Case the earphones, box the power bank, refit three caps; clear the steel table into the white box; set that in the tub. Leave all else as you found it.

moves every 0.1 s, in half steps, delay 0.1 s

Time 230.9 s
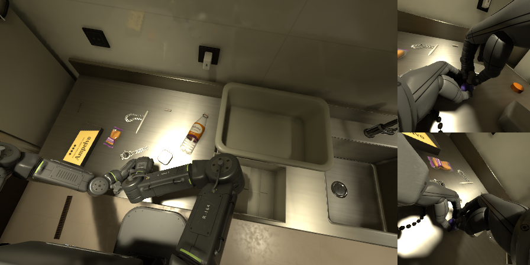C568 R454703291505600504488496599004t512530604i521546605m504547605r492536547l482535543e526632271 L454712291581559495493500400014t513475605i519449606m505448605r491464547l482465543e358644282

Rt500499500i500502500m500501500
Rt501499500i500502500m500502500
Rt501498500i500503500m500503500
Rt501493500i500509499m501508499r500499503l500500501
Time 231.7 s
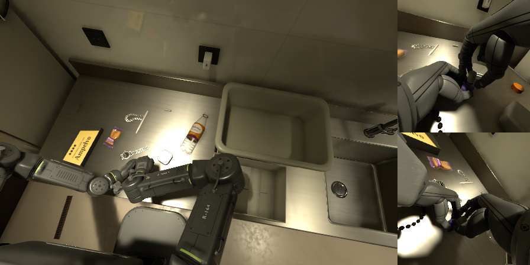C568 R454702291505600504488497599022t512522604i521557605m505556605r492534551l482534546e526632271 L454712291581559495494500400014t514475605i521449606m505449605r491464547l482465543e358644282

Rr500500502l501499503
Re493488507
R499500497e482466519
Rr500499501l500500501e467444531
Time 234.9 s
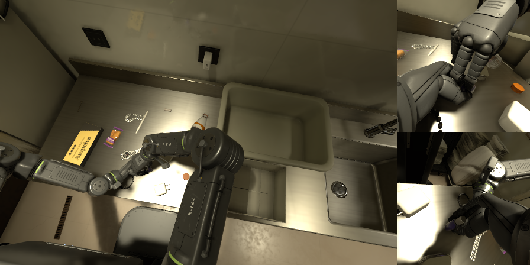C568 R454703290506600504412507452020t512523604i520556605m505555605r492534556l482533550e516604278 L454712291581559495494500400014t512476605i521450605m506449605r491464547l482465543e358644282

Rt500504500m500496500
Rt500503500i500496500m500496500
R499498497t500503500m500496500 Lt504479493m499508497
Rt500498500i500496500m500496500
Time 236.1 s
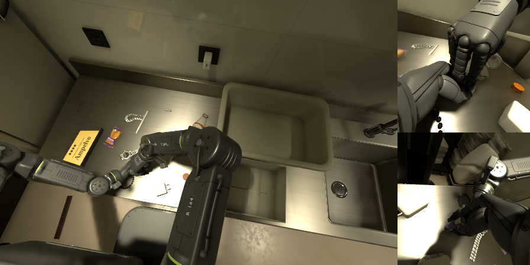C568 R453702290508600504413509452006t513527604i520547605m505545605r492534554l482533549e516605279 L454712291581559495494500400014t513476605i521450605m505449605r491464547l482465543e358644282

Rt501514496r500500498l501500498e548568482
Rr500500498e553580475 L501500498
Rt502517494m499492496r500500498l500500498e553594468
Rt502520493i497490496m499491496r500500498l500500498e547602462
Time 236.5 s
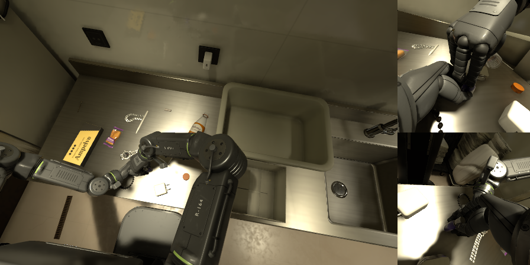C568 R453702290508600504413509452006t513526604i520546605m506544605r492534551l483533547e524616275 L454712291581559495494500400014t512476605i521450605m505449605r491464547l482465543e358644281

Rt502522491i497489495m499491495r500500498e539608456
Rr500500498l500501498e530610451
Rr500501498e518612447
Rm497490494e505612446
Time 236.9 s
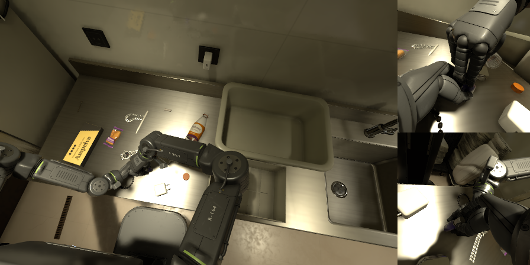C568 R453702290508600504413509452006t513527604i520547605m507545605r492534549l482533545e529629270 L454712291581559495494500400014t513476605i521450605m505449605r491464547l482465543e358644281

R504500498501506498500e499606444
R504500498503534499500e512580443
R501500498506564502500t504520493i497487495m502494498r499501499l500501499
R500498500509586504500i497485494m502499500
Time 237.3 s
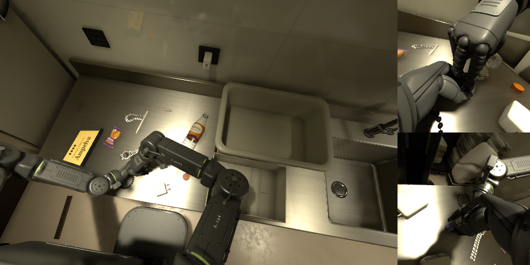C568 R454703290509600504409510461001t511530603i520548605m503539602r492535548l482534544e532647259 L453712291581559495494500400014t513476605i521450605m505449605r491464547l482465543e358644281

R498498499508594506500
R497500498510598507500t504517493i496483493m500498499r500501499 Lt505479492
R495498497509596508500e506568425
R492498497510590507500e461624385
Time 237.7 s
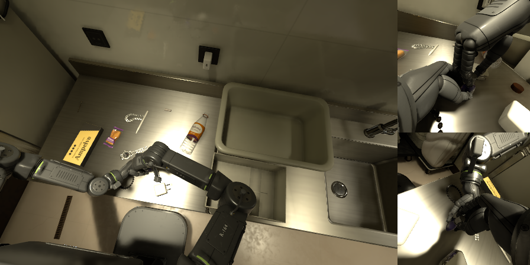C568 R454702291510599504401509505001t510531603i523548606m505540603r491535547l482535543e536650253 L454712291581559495494500400014t512476605i521450605m505449605r491464547l482465543e358644281

R496498499510584507500t508517493i494485493m500497498e409658351
R501498498508586506500t510516494i494485493m500496498e359662329
R510500499507586504500e335632333
R514502497502566501500t507516493i497488495m500496497e365584377
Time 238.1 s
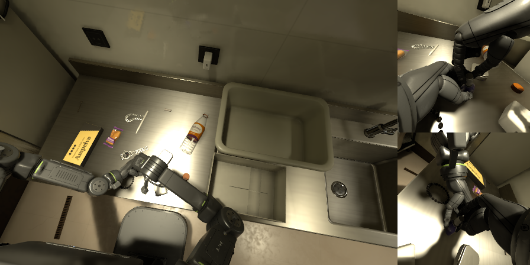C568 R452702291507600506416503555000t508533602i521546605m504539603r492536547l482535543e520677226 L453712291581559495493500400014t512476604i521451605m505449605r491464547l482465543e357644281

R512504493500540500500t505515494i497492497m500493497
R506504494m500492496 Lt507477493i497509497m500506498
hold
Rt500495503i501504501m499500501r500498509l500498507
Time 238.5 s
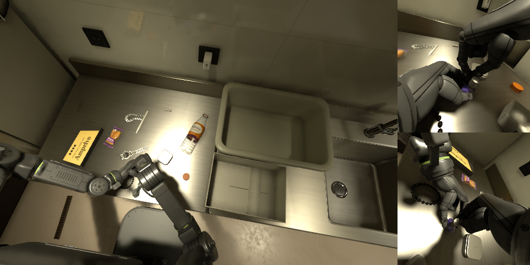C568 R454702291508600504432502573000t513539601i519542604m507541604r492536547l482535543e510682217 L454712291581559495493500400014t511478605i519452605m505450604r491464547l482465543e358644281

Rt500496503
Rt500497503m499500501
R497498498500496500500t500498502
R496496499499494502500t501500500i499497499m499496498 Li499508497m500505498
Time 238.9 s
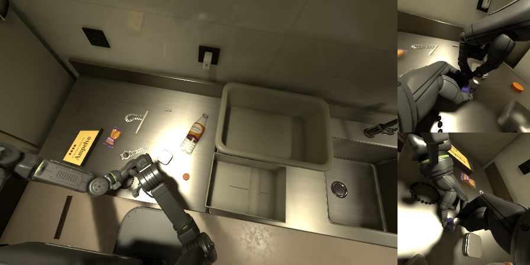C568 R455702291508600504432502574000t513539603i520546605m506543606r492534555l482533550e510682217 L454712291581559495493500400015t511478605i519452605m505450604r491464547l482465543e358644281

R496494499t501508496i498492497m499492495r500500498l501501498
R496496499499494502500t502515492i498488496m498488493
Rt501511495i498492497m499491495r500500497
Rt500503499i499496499m499496498l501500498
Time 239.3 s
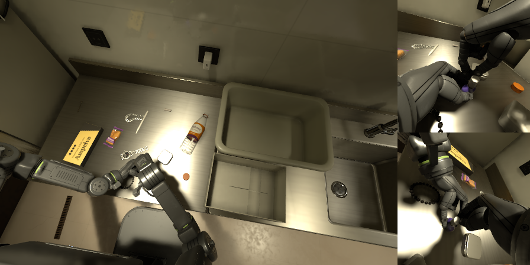C568 R454702291508600504431503572000t513540602i520544605m506542605r492534554l482533548e510682218 L454712291581559495494500400014t512478605i519452605m506450604r491464547l482465543e358644281

Rt501511495i498493497m497491496r500500498l500500498
R501498498500500500500t502516492i498490495m498490494r500500498 L501498498
Rr500500498l500500498
Rm498490494r500500498
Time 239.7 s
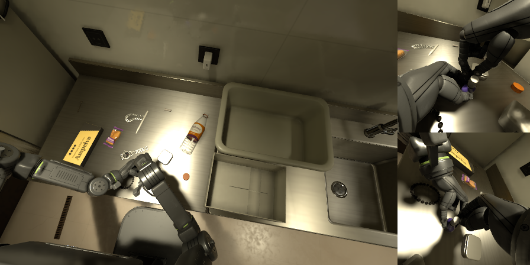C568 R454702292507600503430503572000t514542602i520542604m505539604r492534551l482534546e510682218 L454712291581559495494500400014t512478605i519451605m506450604r491464547l482465543e358644281

Rt501511494i497492497r500500498l500500498
Rm500496499r500500498
Rm500497499
R501492498500492500500t502505497i498495497m500502500
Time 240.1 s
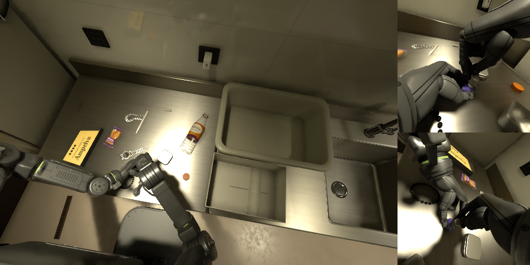C568 R454702292507600503430503572000t513545600i520542605m504532601r492534549l482534544e510682218 L454712291581559495494500400014t513477605i519451606m506450604r491464547l482465543e358644281

R500480500499482502500t501492502i500505500m501513504r500500503l500500501
R503470502498472503500t500479504i501513501m501523505l500499504e534482539
R505464503497464505500t500476505i502514501m501524506r500500506e548474554 Lt504476491m499505498
R507464504497460505500i501510501e557466559
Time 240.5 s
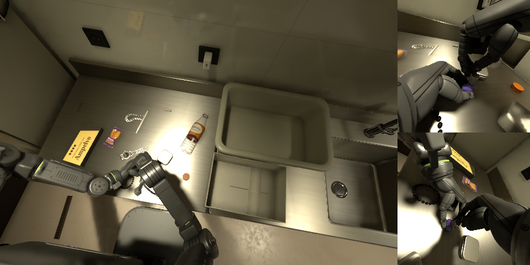C568 R454699292507600504425503566000t514544599i520547605m504536600r492534551l482533545e512681221 L454712291581559495494500400014t515477605i519450606m506450604r491464547l482465543e358644282

R508464503497456505500t499485502i499505500e556462561
R508462503497454505500t500495500l501500501e551460560 Lt501479493i499513495
R508462503495454504500l501500501e545456559 L499500497
R507462504494454506500l500500502e541454558
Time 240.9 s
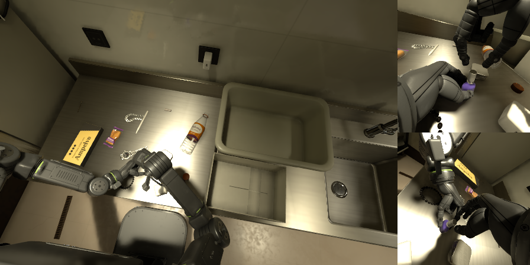C568 R455694293503600503412502547024t513521604i520557605m505557606r492534555l482533548e521675230 L454712291581559495494500400014t516475604i519448606m505449605r491464547l482465543e358644282

R508462506494456506500e538452559
R507470504497466505500e528462545
Lt500479492
R503492499499490502500
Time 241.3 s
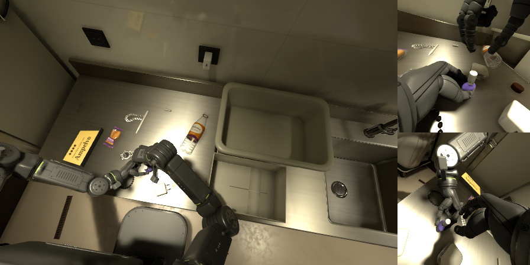C568 R456688294500600501403500523024t513521604i520558605m505557606r492534555l482533550e527667240 L454712291581559495494500400014t515475605i520449606m505449605r491464547l482465543e358644281

hold
R499498497
hold
hold
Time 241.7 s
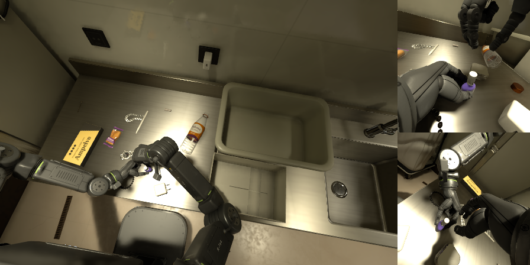C568 R456687294500600500402500520024t513521604i520558605m505557606r492534555l482533550e528667240 L454712291581559495494500400014t513475605i520449606m505448605r491464547l482465543e358644281

R498498499
R492496497502494504500
R480492494507486512500e501498503
R465488491511476519500e502498504
R450482488516468530500e502496504
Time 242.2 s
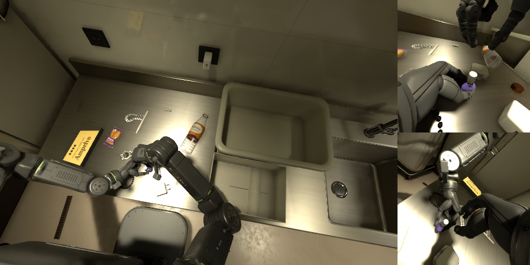C568 R454686293497600502401496516024t513521604i520558605m505557606r492534555l482533550e528667241 L454712291581559495494500400014t513475605i520449606m505448605r491464547l482465543e358644281

R437472487522460539500e501496506
R425462486530456549500e500496507
R420452487535458559500e500496507
R415440491541462568500e502494508
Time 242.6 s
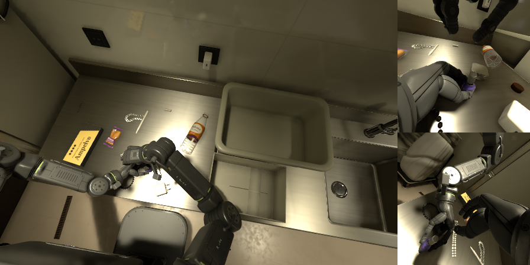C568 R445683292478597510402478496024t513521604i520558605m505557606r492534555l482533550e528666242 L454712291581559495494500400014t513475605i520449606m505448605r491464547l482465543e358644281

R416426500547470574500e501494510
R422416513552484578500e501492510
R434408531553502579500e502492511
R453406553551522575500e504488512
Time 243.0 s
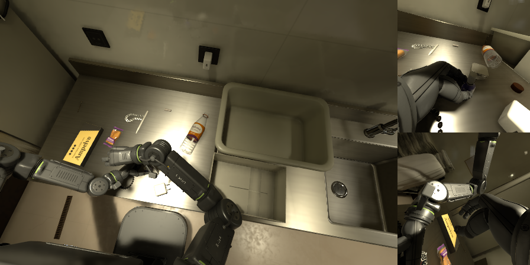C568 R430672292441577524420448469024t513521604i520558605m505557606r492534555l482533550e528665243 L454712291581559495494500400014t513475605i520449606m505448605r491464547l482465543e358644281

R476414575542542566500e506486513
R501430597531560552500e509484516
R524454609514570533500e512480518
R544482611497574515500e515476517
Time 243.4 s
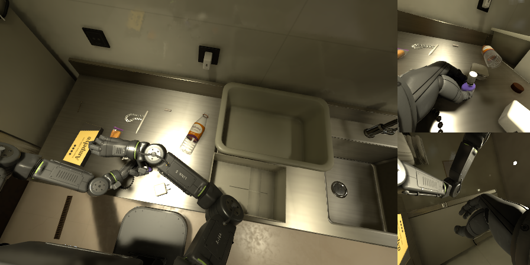C568 R424655306425538554439428467024t513521604i520558605m505557606r492534555l482533550e529662247 L454712291581559495494500400014t513475605i520449606m505448605r491464547l482465543e358644281

R557510602479570498500e519472518
R563536585467562485500e522470517
R563560561454550472500e522466517
R561580535447538460500e523466515 Lt501480493m500508497
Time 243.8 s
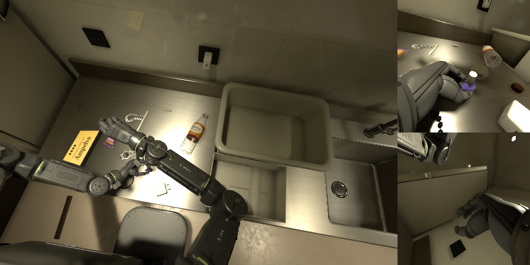C568 R432655321446542573434425494024t513521604i520558605m505557606r492534555l482533550e532658249 L454712291581559495494500400014t513475605i520449606m505448605r491464547l482465543e358644281

R558592507443524452500e523464515
R552598477439510447500e523464515
R548596450437494446500e522464514
R543588428439482447500e520464513
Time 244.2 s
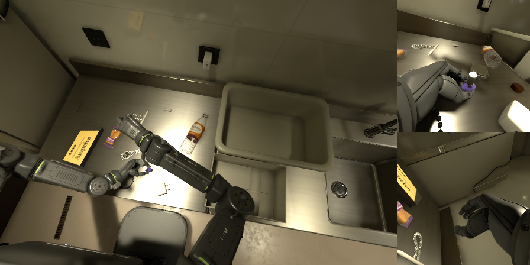C568 R443672324474576560419449529024t513521604i520558605m505557606r492534555l482533550e536652251 L454712291581559495494500400014t512475604i520449606m506448605r491464547l482465543e358644281

R539574413441472451500e517464514
R534558402444464458500e516468513
R530540400448460466500e514470512
R528526403453458473500e512474511
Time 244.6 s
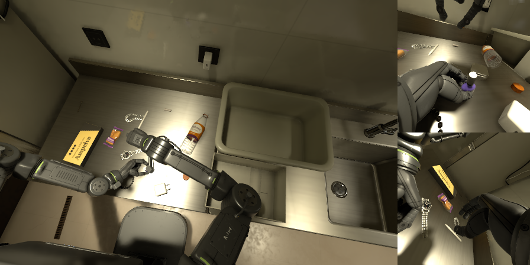C568 R450685310491595530405482527024t513521604i520558605m505557606r492534555l482533550e539647253 L454712291581559495494500400014t512475605i520449606m506448605r491464547l482465543e358644281

R525514411458460480500
R522506423465464484500
R516500436473470490500
R511498454480478494500
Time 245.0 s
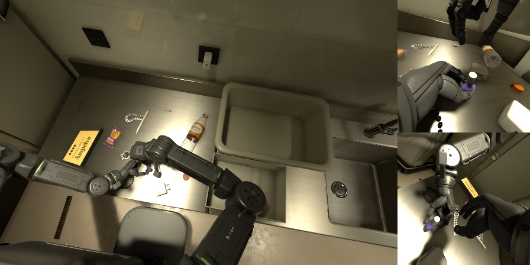C568 R454688296498600508400498507024t513521604i520558605m505557606r492534555l482533550e541643254 L454712291581559495494500400014t512475605i520449606m506448605r491464547l482465543e358644281

R505498470487486498500
R504498483
hold
R501498496498500499500
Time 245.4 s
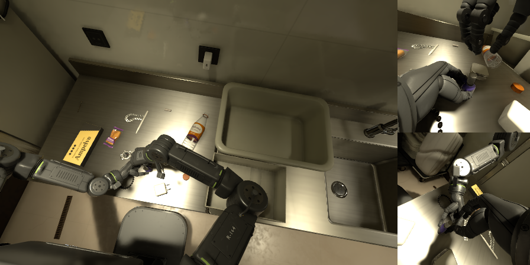C568 R455688291500600500400500499024t513521604i520558605m505557606r492534555l482533550e542643254 L454712291581559495494500400014t512475605i520449606m506448605r491464547l482465543e358644281

hold
Lt503480493
hold
R498502499t500499500i500501500m500501499 L501498498501500503500
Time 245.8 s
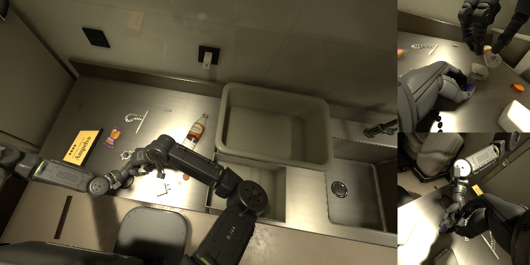C568 R456688290500600500400500500024t513521604i520558605m505557606r492534555l482533550e541643254 L454712291581559495494500400014t513475605i520449606m506448605r491464547l482465543e358644281

R498516499500496500500 L503496499494500513500
R498532499500492500500m500501500 L503496499490502522500
R497544498500490500500 L503496499490502519500
R498546496500490500500
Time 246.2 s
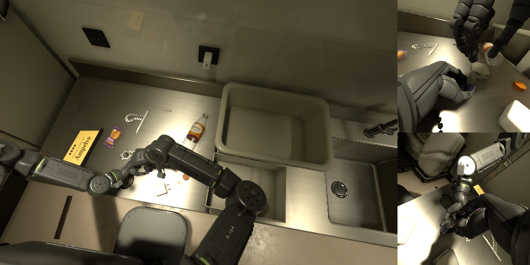C568 R455692291500600500400500496026t513520604i520559605m505559605r492534555l482533550e540644254 L454712291576565492493496400014t513475605i520449606m506448605r491464547l482465543e360641284

R499540497500492500500
R499534497
R499528497
R499526497
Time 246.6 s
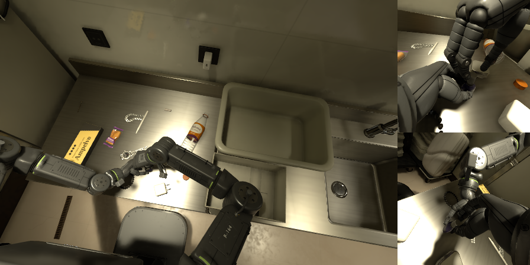C568 R455698290500600499400500493026t513520604i520559605m505559605r492534555l482533550e539647253 L454712291574566491493494400014t513475605i520449606m506448605r491464547l482465543e360640285

R500526500 Lt503480493m499509496
R500524500
R499516497
hold
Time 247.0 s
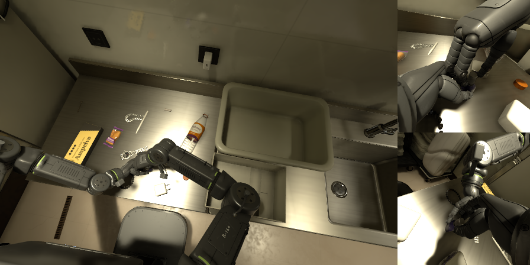C568 R455702291500600499400500493026t513520604i520559605m505559605r492534555l482533550e538649253 L454712291574566491493494400014t513475605i520449606m506448605r491464547l482465543e360640285

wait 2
Rm500499500
R500498500t500504500i500495500m500495500
Rm500495500
Ri500495500m500494500
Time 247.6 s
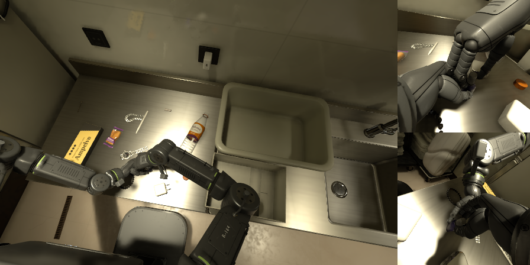C568 R455702290500600499400500493022t513521604i520556605m505556606r492534555l482533550e538649253 L454712291574566491493494400014t513475605i520449606m506448605r491464547l482465543e360640285

R500500500t500503500i500495500m500494500
Rt500503500i500495500m500494500
Ri500495500m500494500
Rt500503501i500495500m500494500
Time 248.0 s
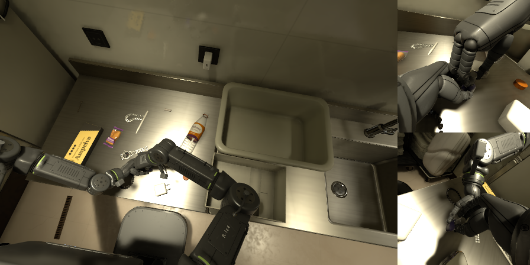C568 R455702291500600499400500493013t513525604i520551605m505550606r492534555l482533550e538649253 L454712291574566491493494400014t513475605i520449606m506448605r491464547l482465543e360640285

Rt500499500i500495500
Ri500494500m500500499
Rt500507498i499497499m500496498
Rt501518495i499495497m499493496r500500498l500501499
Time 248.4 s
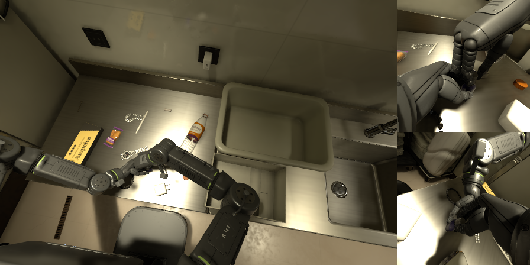C568 R455702291500600499400500493010t513523605i520546606m505546606r492534555l482533550e538649253 L454712291574566491493494400014t513475605i520449606m506448605r491464547l482465543e360640285

Rt502521493i498494496m499491496l501500498
Rt502519494i498492497r500500497
Ri498491497l501500498
R499498497500504500500t501516494i498491496r500500498l501500498
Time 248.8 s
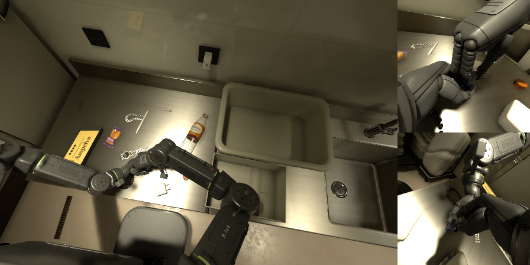C568 R455702291500600499400500493006t513528604i520547606m505546606r492534553l483533548e538649253 L454712291574566491493494400014t513475605i520449606m506448605r491464547l482465543e360640285

R499498497502522501500r500500498
R499498497502544501500m500491495r500500498l500500498
R501498498500562500500
R501498498500572500500t503516495r500500498l500500498
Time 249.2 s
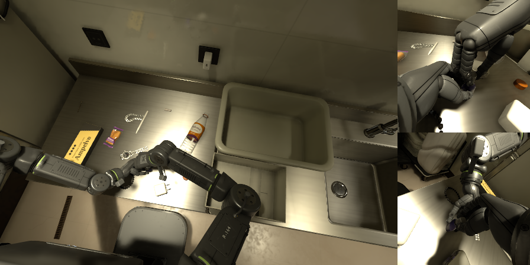C568 R455702291500600500400500503006t512527604i520546605m505546606r492534551l483533546e539649251 L454712291574566491493494400014t513475605i520449606m506448605r491464547l482465543e360640285

R500498500500574500500t504518494m499490495r500500498
R498500499502576501500t505520493i498491497m499488494l500501498
R500498500502576501500t507522491i497490496m499487493r499501499
R500498500502576501500t507519493i497490496m500488494
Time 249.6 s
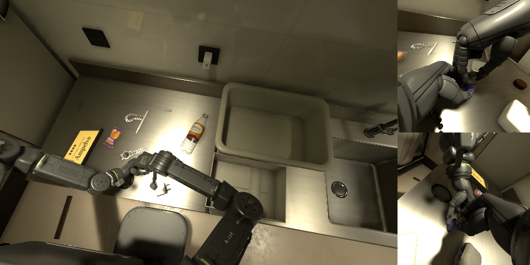C568 R455702291500600500411500546005t510528604i520546605m504546606r492533548l482533544e541655244 L454712291574566491493494400014t513475605i520449606m506448605r491464547l482465543e360640285

R500498500500576500500t507516494i498491496m501489494r500501499l500501499
R500498500500576500500t505518493m503491495r500501499
R500498500500576500500t505520492i497488495m502491495e462546475
R501498498503572499500t506521491m501489494r500501499
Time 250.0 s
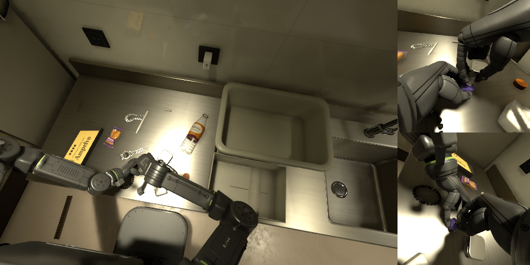C568 R455702291500600499437500578003t509530603i521547605m504544605r492535547l482535543e536662238 L454712291574566491493494400014t512475604i520449606m506448605r491464547l482465543e360640285

R499498497503554499500t507522491i496486494m499489494
Ri497485494m498490495r500501500
Rt507519492i496483493
hold
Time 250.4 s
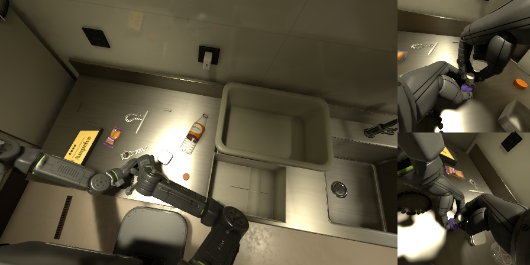C568 R455702291500600500461500592000t509533602i523549606m506537602r492536547l482535543e532666236 L454712291574566491493494400014t513475605i520449606m506448605r491464547l482465543e360640285

Rt507518493i494481492 Lt503479493i498511496m499509496
hold
Rt506514495i497485495m499496498 Lt503484495i499508497m499507497
Rt502505498i498496498m499499499 Lt501494499i499503499m500502499
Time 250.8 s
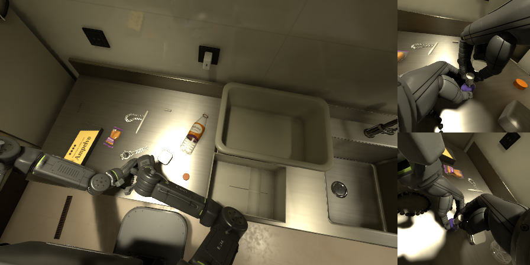C568 R455702291500600500462500593000t509533603i521548606m505537602r492536547l482535543e532666236 L454712291574566491493494400014t513476605i520449606m506449605r491464547l482465543e360640285

Rt500499500i499501500m500501500 Lt499500500i500499500m500499500
Rt500499500i499502500m500502500 Lt500501500i500499500m500498500
Rt500499500i499502500m501502500 Lt500501500i500498500m500498500
Rt500498500i499502500m501503500 Lt500502500i500498500m500498500
